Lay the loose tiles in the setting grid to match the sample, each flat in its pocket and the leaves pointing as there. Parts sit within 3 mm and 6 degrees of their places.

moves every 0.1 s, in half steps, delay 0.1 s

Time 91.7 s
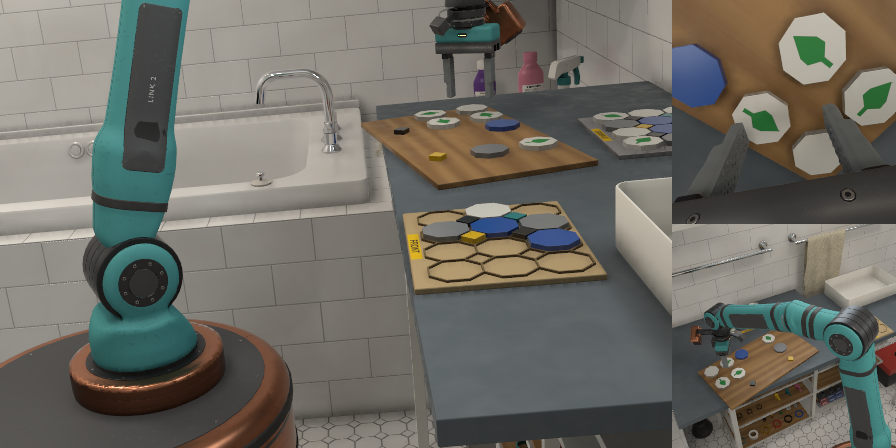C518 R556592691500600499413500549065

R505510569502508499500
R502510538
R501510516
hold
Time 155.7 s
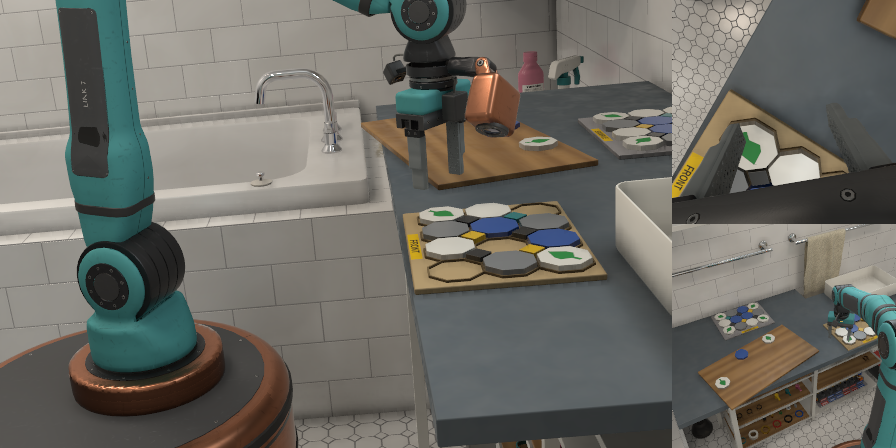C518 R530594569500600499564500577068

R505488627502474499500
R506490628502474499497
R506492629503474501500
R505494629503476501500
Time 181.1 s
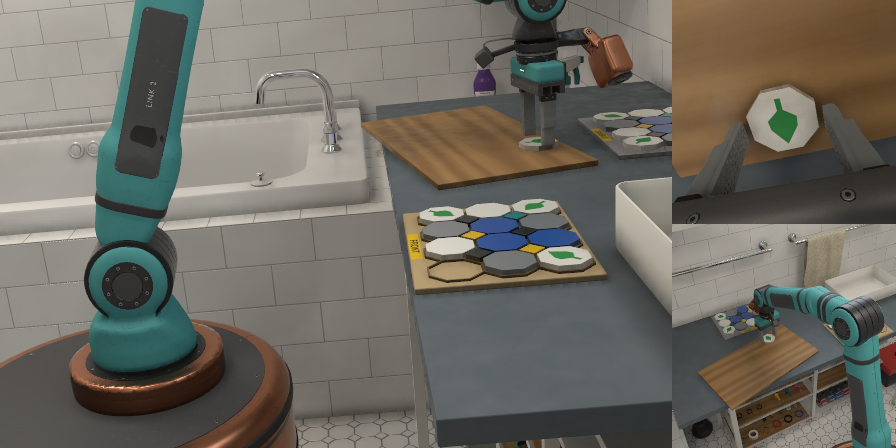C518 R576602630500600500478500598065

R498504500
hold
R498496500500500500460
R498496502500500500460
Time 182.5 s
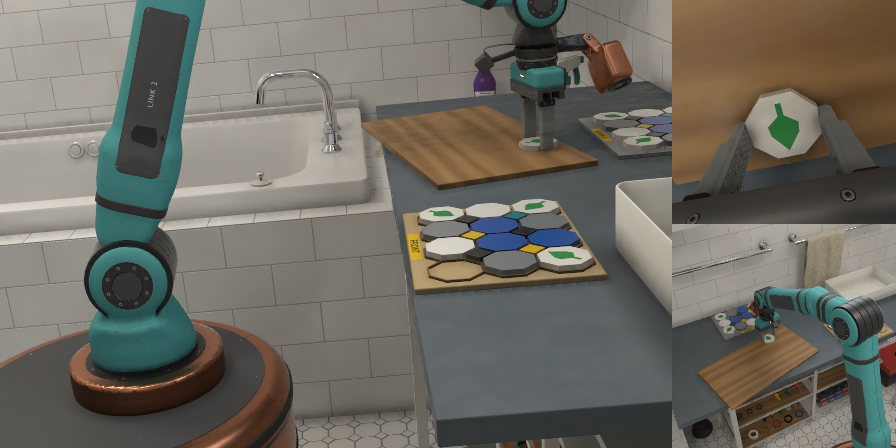C518 R576603630500600501478499598057

R485456460498496500500
R470464425498494500500
R460476398500490500500
R455484388500488500500
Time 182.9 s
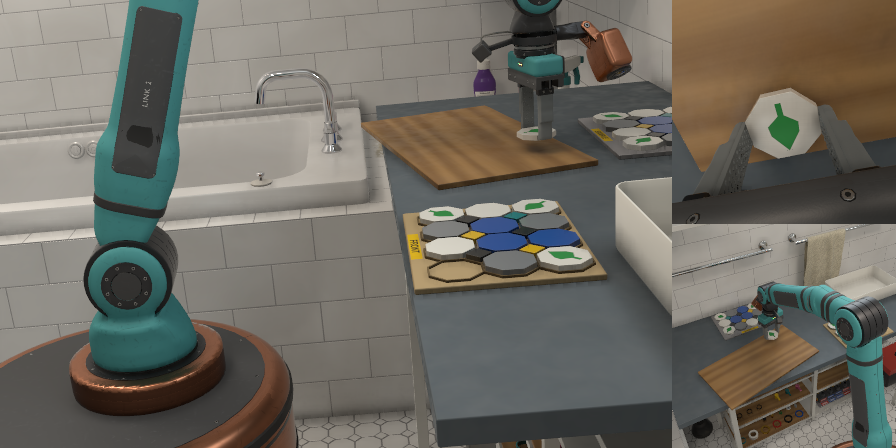C518 R574597624500600500476500597057

R454488385500486500500
R454490385498486499500
R454490383498486499500
R454494384498486499500
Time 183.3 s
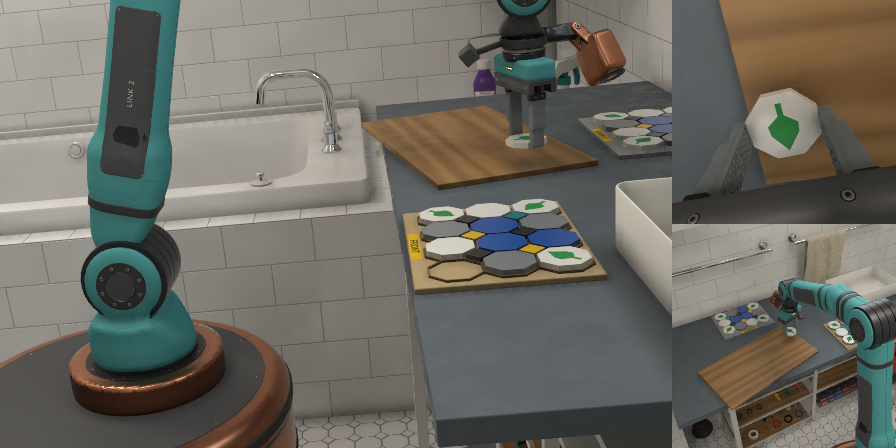C518 R565595601500600501467499594057

R454494384500486500500
R454494384499486502500
R454496384497486501500
R454496384497486501500
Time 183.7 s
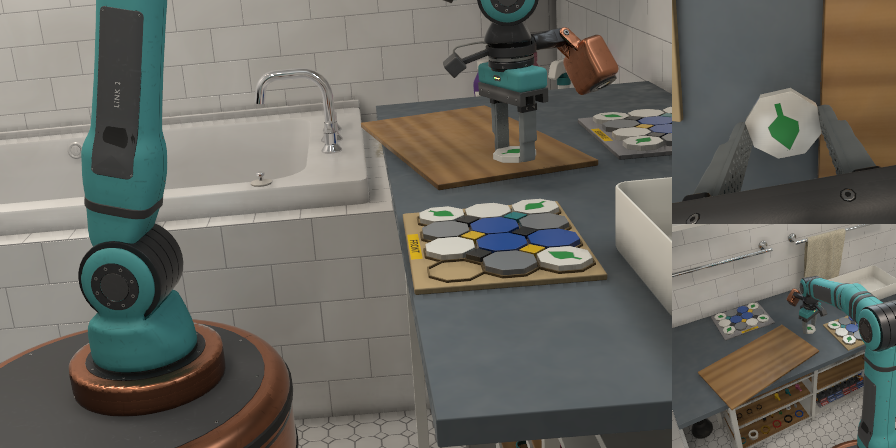C518 R558594582500600501460499592057

R454496384498486499500
R454496384498486499500
R454498384498486499500
R455498385497486501500
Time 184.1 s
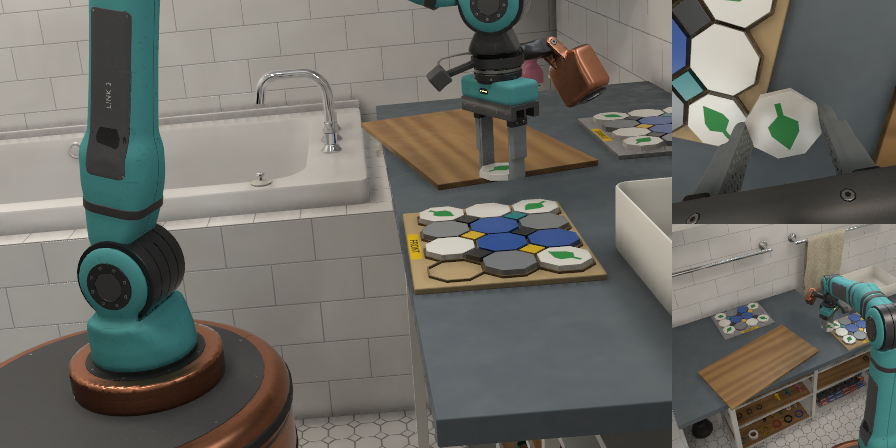C518 R549594558500600501451500587057

R455500385499486502500
R455500384499486502500
R455500384500486500500
R454500385498486499500
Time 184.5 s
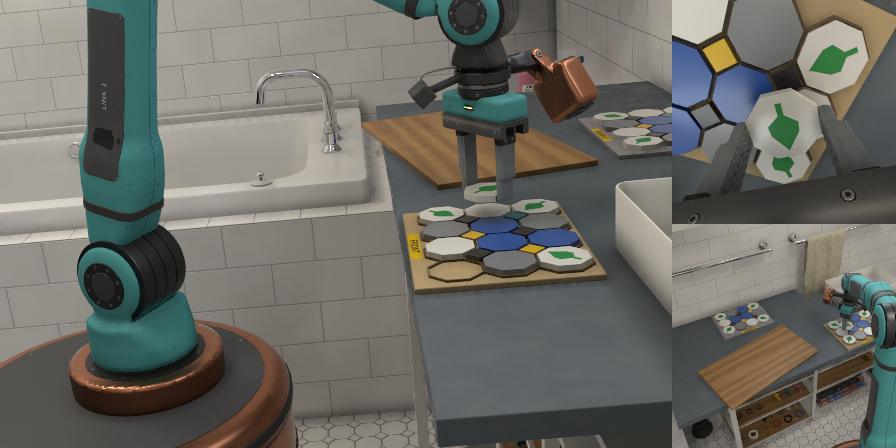C518 R541594537500600501443499582057

R454504385497486500500
R455506385497486500500
R459508393499484502500
R462508403500486500500
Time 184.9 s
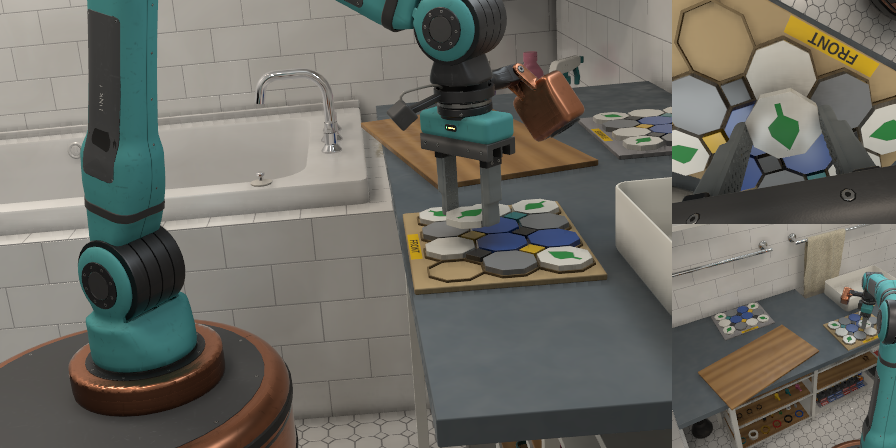C518 R534595518500600501437500578057

R470510424499488502500
R478512446497492500500
R487510472497494500500
R494508489
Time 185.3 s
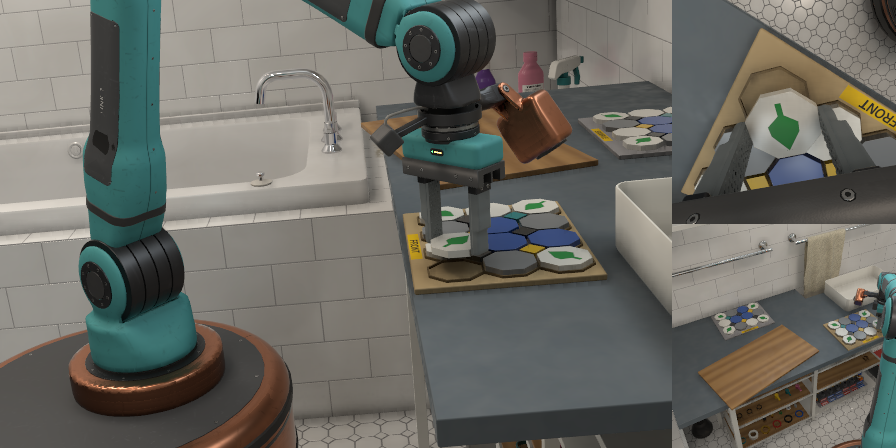C518 R528598503500600500431500572057

R497504497
hold
hold
hold
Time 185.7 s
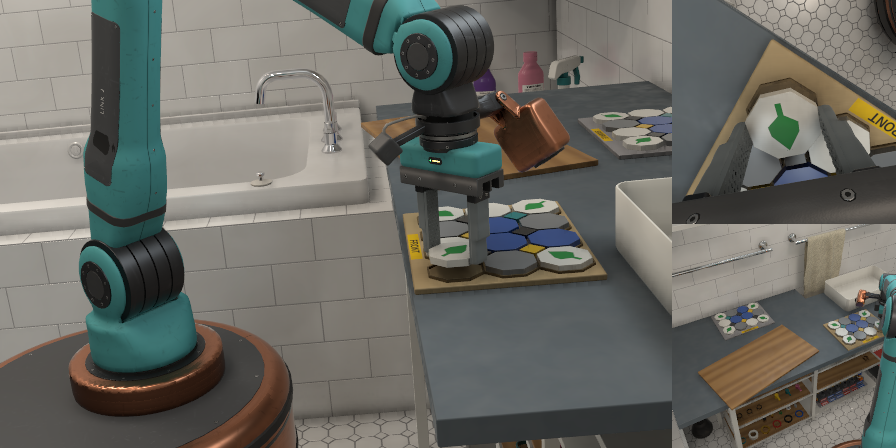C518 R528599502500600500430500572057

R497506500
R497514500
R497518500
R499514501
hold
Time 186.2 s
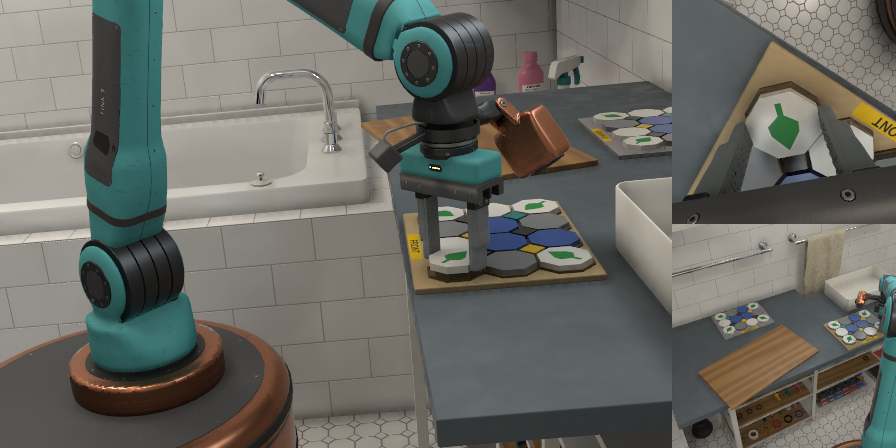C518 R528602501500600500430500572057

R499502501500500500514
hold
hold
hold
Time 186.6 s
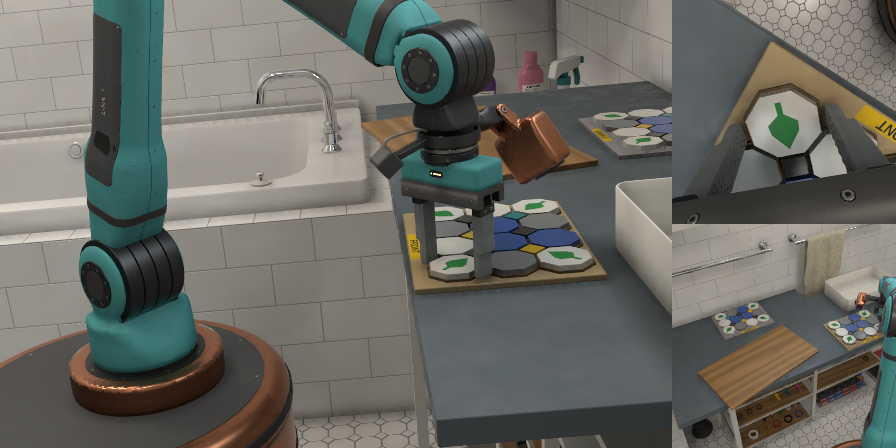C518 R528603502500600500430500572071

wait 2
R499488501
R499478501501500499539
R499464504
R499452507
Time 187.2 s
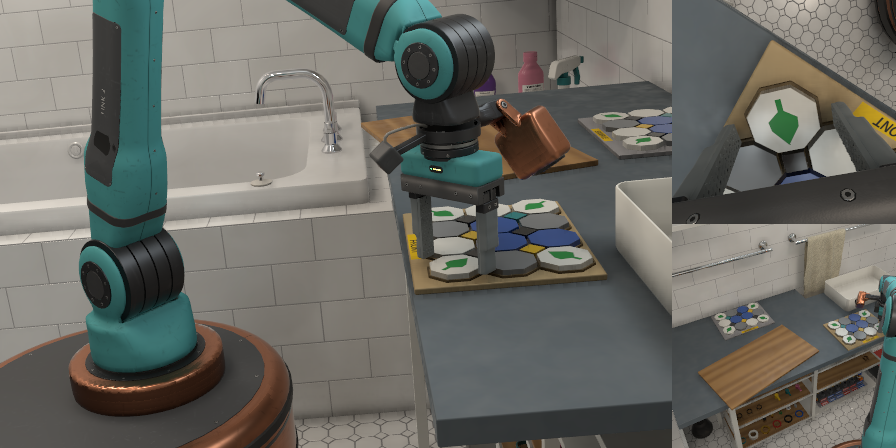C518 R528600502500600501430500572101

R500434517
R502418527
R503408540
R506404548
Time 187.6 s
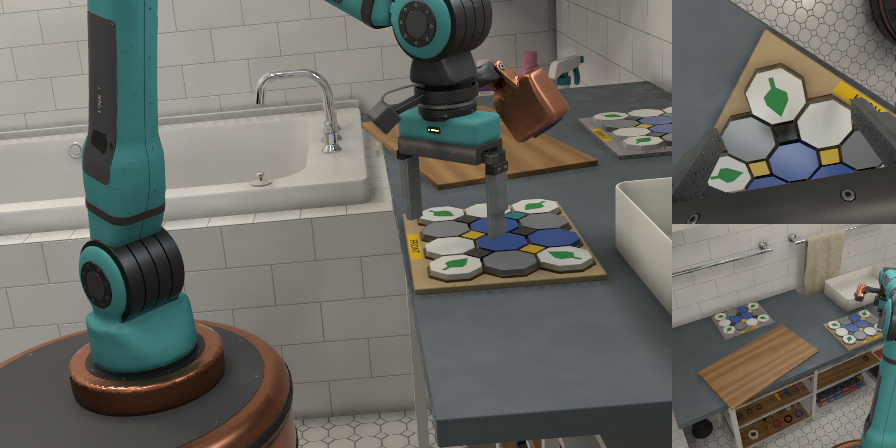C518 R529587506500600500430500572110

R506408554
R506416554
R505430547
R503446540
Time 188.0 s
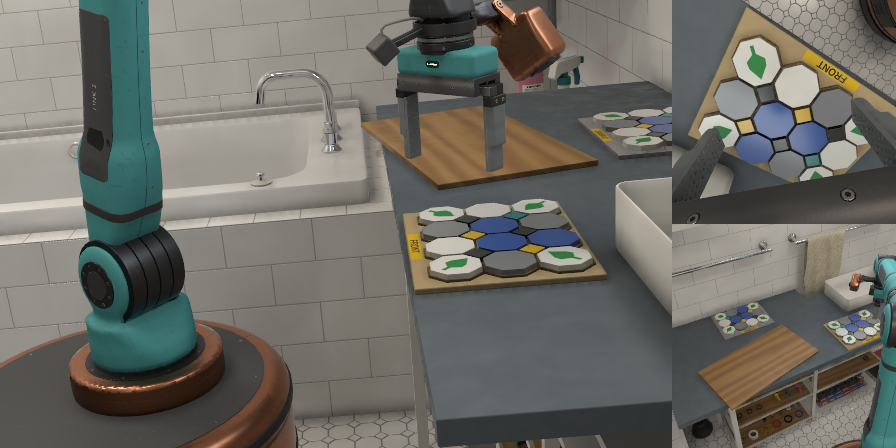C518 R530572515500600500430500572110

R502466524
hold
hold
hold
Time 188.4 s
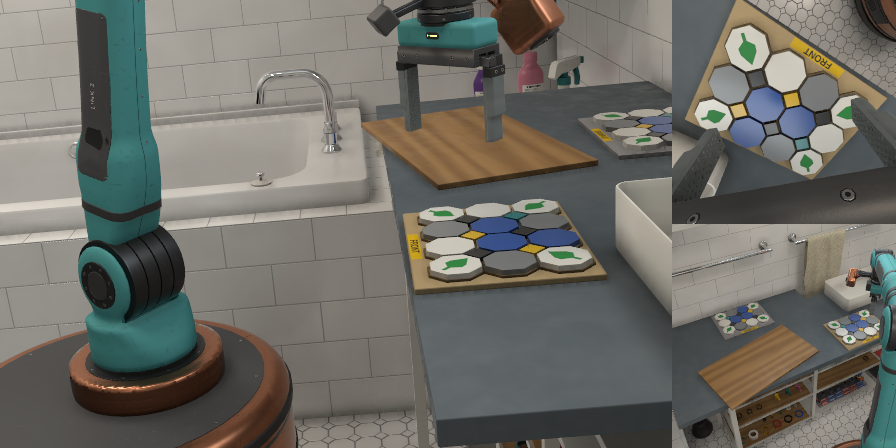C518 R531568518500600500430500572110

hold
hold
hold
hold
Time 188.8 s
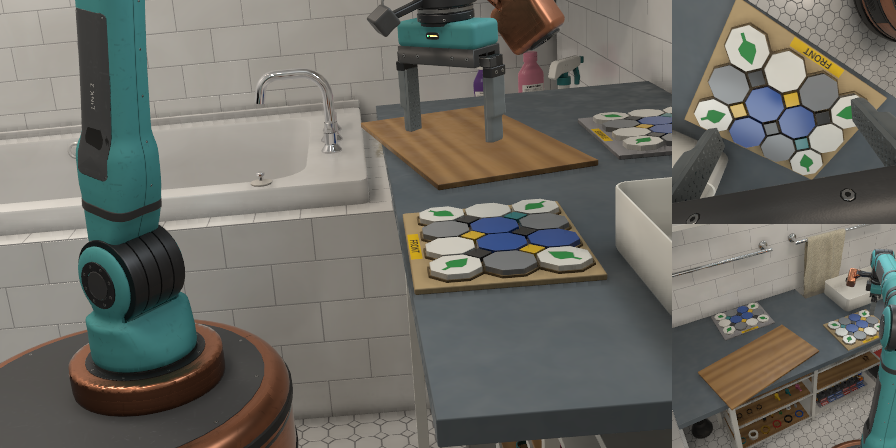C518 R531568518500600501430500572110

hold
hold
hold
hold
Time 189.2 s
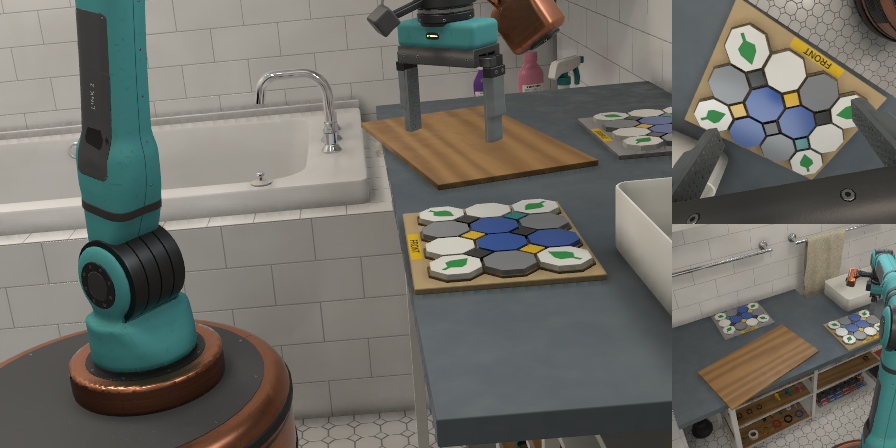C518 R531568518500600501430500572110

done
